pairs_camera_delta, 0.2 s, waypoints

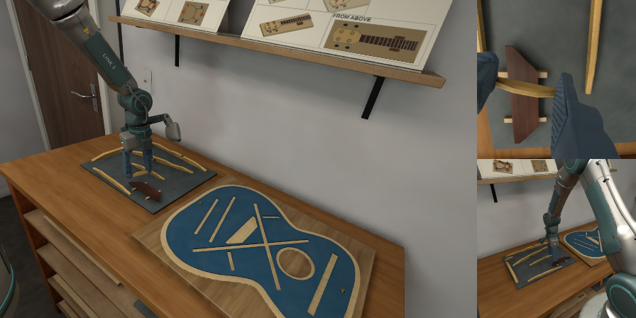R -324 33 849, -7 84 54, 74 -32 59, 54. Base. Camera 548, 14 -87 -47

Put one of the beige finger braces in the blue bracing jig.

position x=+42 y=+25 z=-34 rotation rx=+0.4 ry=-7.4 rz=-4.1 grip=-4 | base forward=+0 left=+0 turn_left=+0.0
